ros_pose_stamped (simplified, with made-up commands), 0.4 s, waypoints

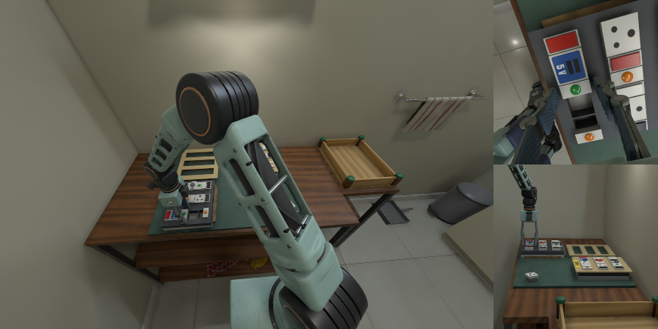R 375 365 77, 0 0 -100, 100 1 0, 57. Base. Camera 1 129 709, 71 -5 -70, -8 -100 0
pose: {position: {x: 0.3748, y: 0.3652, z: 0.0774}, orientation: {x: 0.704, y: 0.710, z: 0.001, w: 0.002}}
gripper: {position: 0.0567}
base: {forward: 0.0000, left: 0.0000, turn_left: 0.000}

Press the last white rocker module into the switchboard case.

pose: {position: {x: 0.3900, y: 0.3777, z: 0.0973}, orientation: {x: 0.704, y: 0.710, z: 0.004, w: -0.001}}
base: {forward: 0.0002, left: 0.0000, turn_left: 0.000}
